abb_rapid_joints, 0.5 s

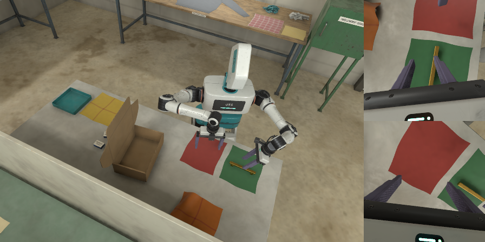R joints 120 36 -96 101 -64 97 -113, 418 -144 143, 0 0 -100, 2 100 0, 128. L joints 85 24 -53 76 -85 106 -43, 513 72 132, -7 -41 -91, -99 14 1, 55. Torso joints 224. Base. Camera 1248 -383 1327, -65 5 -75, 0 100 7
T_ROB_R: MoveAbsJ [119.7,36.1,-95.6,101.5,-64.2,96.7,-113.0], vmax, fine, tool0;
T_ROB_R: g_MoveTo 128.0;
T_ROB_L: MoveAbsJ [84.6,23.8,-53.2,76.3,-84.7,105.6,-43.2], vmax, fine, tool0;
T_ROB_L: g_MoveTo 54.7;
Set_torso [223.8];
Set_base [0.0,0.0,0.0];

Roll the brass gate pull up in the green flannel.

T_ROB_R: MoveAbsJ [120.4,34.9,-96.9,99.5,-63.8,96.2,-102.4], vmax, fine, tool0;
T_ROB_R: g_MoveTo 48.0;
T_ROB_L: MoveAbsJ [88.2,27.3,-58.3,77.6,-85.3,102.6,-28.2], vmax, fine, tool0;
T_ROB_L: g_MoveTo 39.7;
Set_torso [221.3];
